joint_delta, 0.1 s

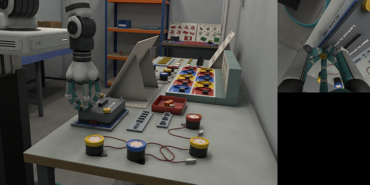R joints 20 25 140 -1 14 -2, 369 -115 871, 1 -1 -100, 95 -30 1, 20, tips 0 -18 145, 16 -5 145, 10 13 145, -11 15 145, -18 -5 145. Torso joints 734. Base. Camera 758 -904 1168, -24 93 -28, 97 26 4

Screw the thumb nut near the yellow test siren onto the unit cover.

R502499500506503765485t500508496i489503494m492492494r507488493l513502494
